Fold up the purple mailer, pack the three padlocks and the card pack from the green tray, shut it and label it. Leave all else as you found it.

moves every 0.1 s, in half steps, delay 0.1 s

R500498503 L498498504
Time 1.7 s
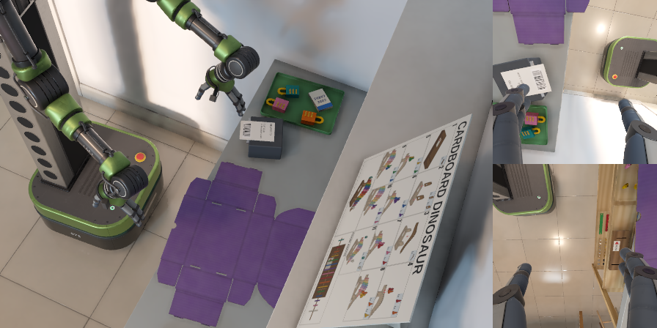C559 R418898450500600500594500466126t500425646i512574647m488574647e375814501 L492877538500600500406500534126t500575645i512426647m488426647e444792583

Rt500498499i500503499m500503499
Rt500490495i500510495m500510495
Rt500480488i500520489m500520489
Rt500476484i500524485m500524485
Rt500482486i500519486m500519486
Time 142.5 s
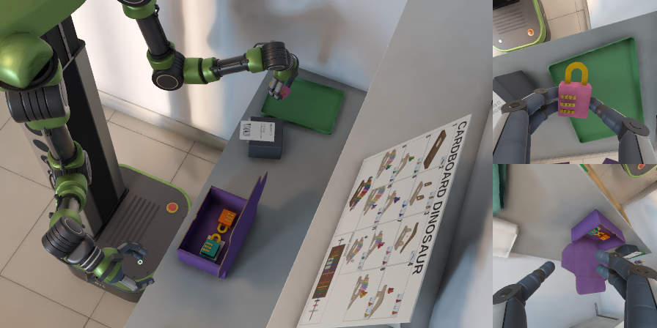C559 R447863393566571525464501593059t500461645i512538647m488538646e387867468 L544895567499600499572501570036t500526644i512472646m488472647e450866561

L437478378500556500500
L426494359498556501500
L424498353498556501500
L424500353498556501500
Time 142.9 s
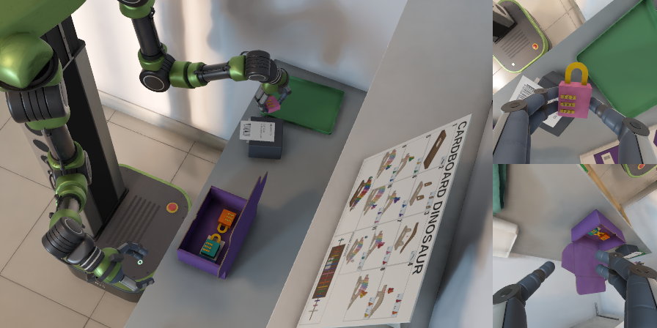C559 R447863393566571525464500593059t500461645i512538647m488538646e387867468 L533891545498600500592501540036t500526644i512472646m488472647e442867560

L424502353498556501500
L424502353497556500500
L423502351497556500500
L423500351497556500500
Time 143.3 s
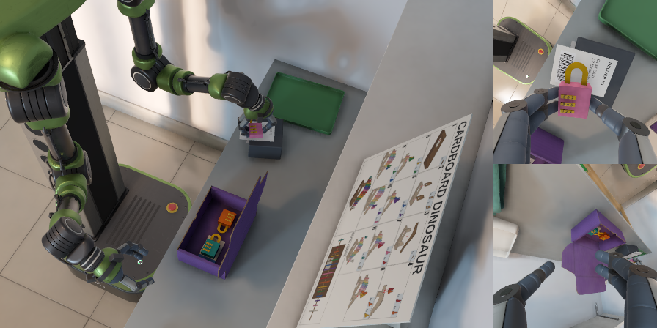C559 R447863393566571525464500593059t500461645i512538647m488538646e387867468 L519891518499600501600501506036t500526644i512472646m488472647e436867561

L424500350497556500500
L427500350496556501500
L432500350496552501500
L444500346497536500500
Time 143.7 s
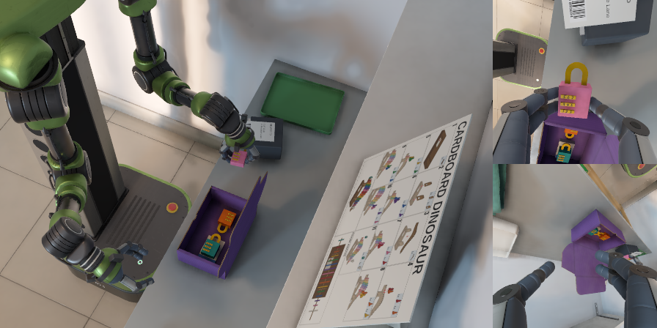C559 R447863393566571525464500593059t500461645i512538647m488538646e387867468 L506891491500600501596500471036t500526644i512472646m488472647e438867558

L456502342
L470508344
L480518359
L488542401
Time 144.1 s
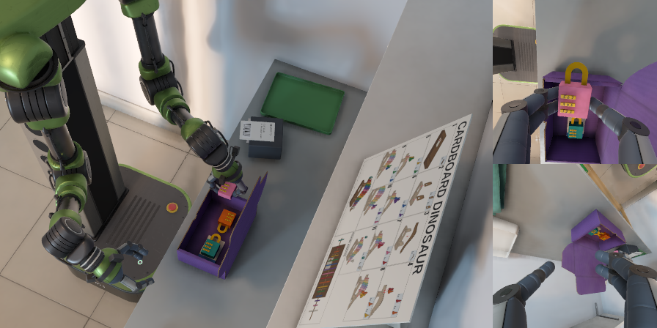C559 R447863393566571525464500593059t500461645i512538647m488538646e387867468 L498892463501600501591500459036t500526644i512472646m488472647e444865545

L494566443
L498588480
L500592497t500482494i500517495m500518494
L500572503
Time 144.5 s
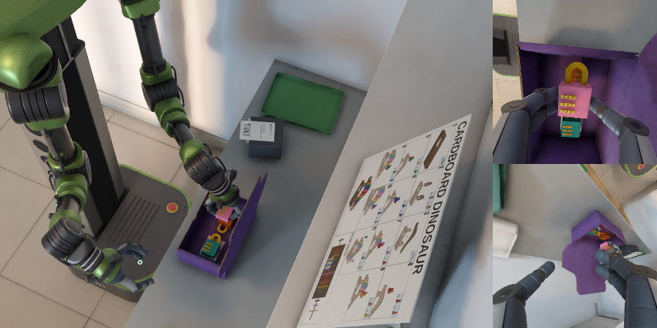C559 R446863393566571525464500593059t500461645i512538647m488538646e387867468 L497904453500600501592500460036t500526644i512472646m488472647e446863537

L500546503
L500526500
L498518501
L500510503
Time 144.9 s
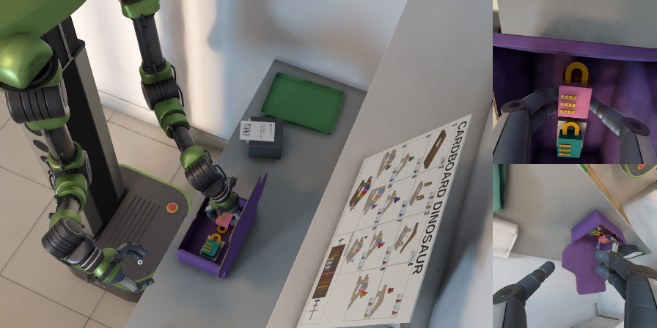C559 R446863392566571525464500593059t500461645i512538647m488538646e387867468 L497913453500600501592500460036t500526644i512473646m488473646e445864538

hold
hold
hold
Lt500490498i500509498m500509498
Lt500499500i500500501m500500501
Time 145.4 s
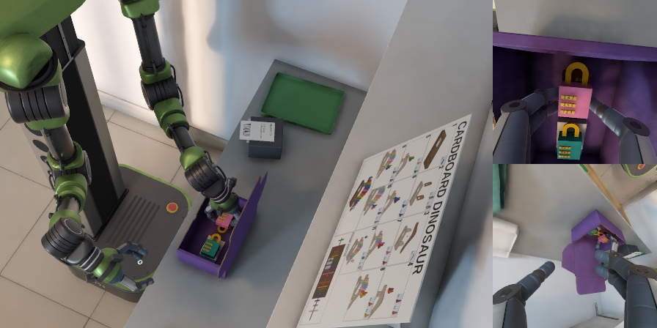C559 R446863393566570525464500593059t500461645i512538647m488538646e387867468 L497913453501600500592500460036t500526644i512473646m488473646e445864538

Lt500501500i500499500m500499500
Lt500502500i500498500m500498500
Lt500503500i500497500m500497500
Lt500505500i500495500m500495500
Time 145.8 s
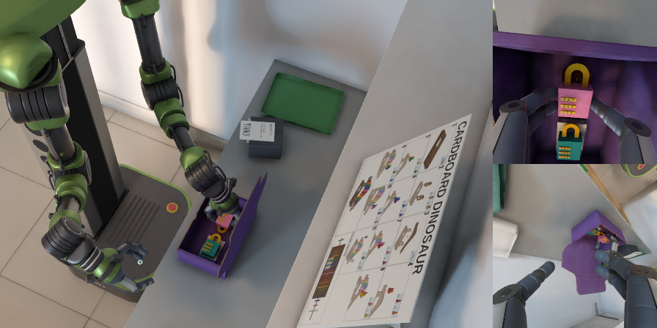C559 R446863393566571525464500593059t500461645i512538647m488538646e387867468 L497914453500600500592500460041t500529645i512470646m488471647e445864538

Lt500506500
hold
Lt500502501i500499500
hold
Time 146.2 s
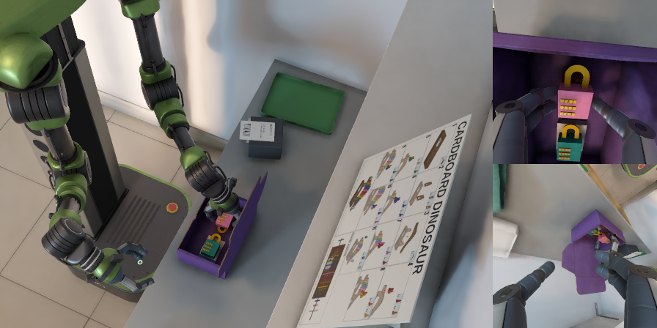C559 R446863393566570525464500593059t500461645i512538647m488538646e387867468 L497914453500600500592500460051t500535645i512466646m488466647e445864538

L498478501
L498442501
L498408501
L500394503
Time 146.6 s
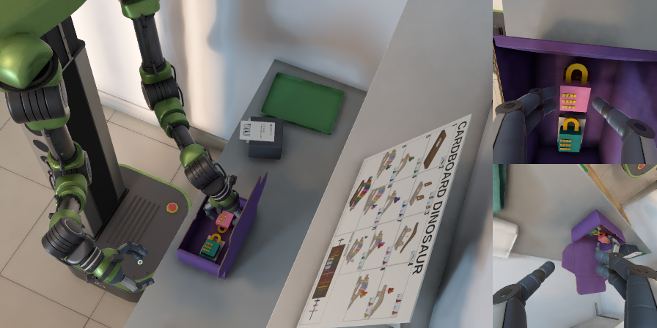C559 R447863393566571525464500593059t500461645i512538647m488538646e387867468 L497908453501600500592500460052t500535646i512466646m488466647e445864538

L500400517t500498500i500501500m500502500
L504414539t500493499i500504500m500505500
L505434573t500497500i500502500m500502500
L508456607t500501500
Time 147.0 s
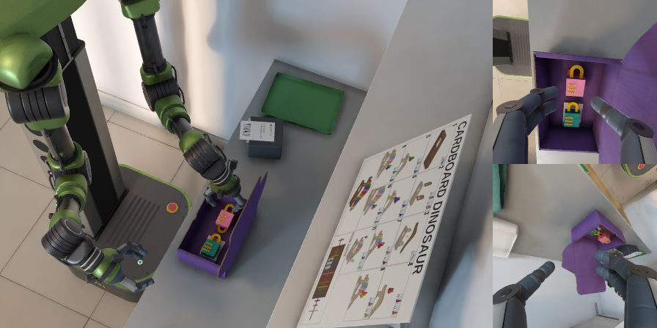C559 R446863392566570525464500593059t500461645i512538647m488538646e387867468 L498891457501600500592499460046t500531645i512468646m488468647e446863537

L519474626498498501500
L537480624492492503500
L560480607485486503500
L582480587477478506500
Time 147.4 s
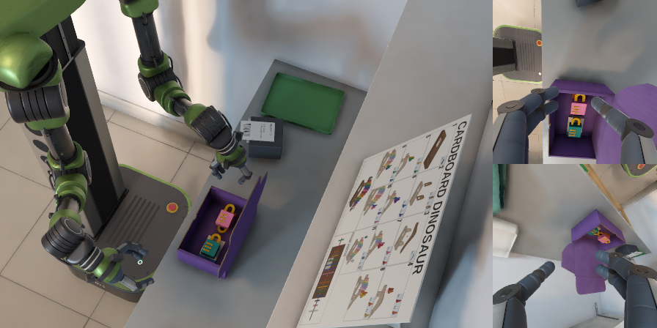C559 R446863393566570525464500593059t500461645i512538647m488538646e387867468 L502885478499600496593499462048t500533646i512468646m488468647e443866549

L597480573470472507500
L605480565467470506500
L610480564467468506500
L610478564467468506500
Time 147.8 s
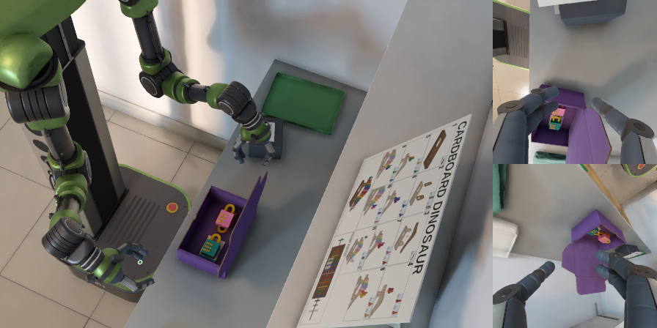C559 R447863393566570525464500593059t500461645i512538647m488538646e387867468 L520882490497598478598498479048t500533646i512468646m488468647e444867554

L610478564466468507500
L609480562466468507500
L610480561465468506500
L610480561466468504500
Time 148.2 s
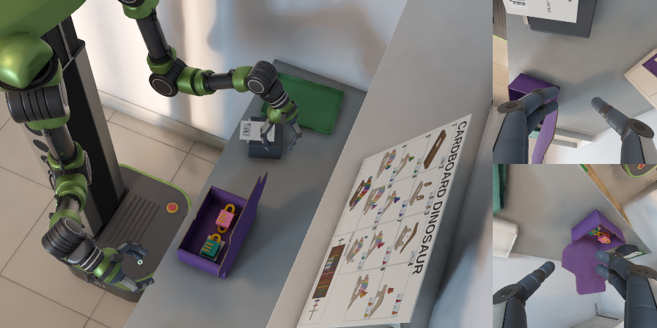C559 R447863393566570525464500593059t500461645i512538647m488538646e387867468 L540878501498590457600501499048t500533646i512468646m488468647e451866555

L588482550474474504500
L549490531
hold
L500498503499498498500
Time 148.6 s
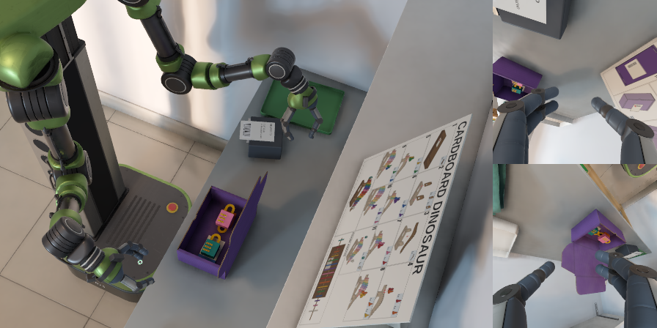C559 R447863393566571525464501593059t500461645i512538647m488538646e387867468 L555876509502583444599505512048t500533646i512468646m488468647e459864556

L497498500
hold
B497498500
B490493500
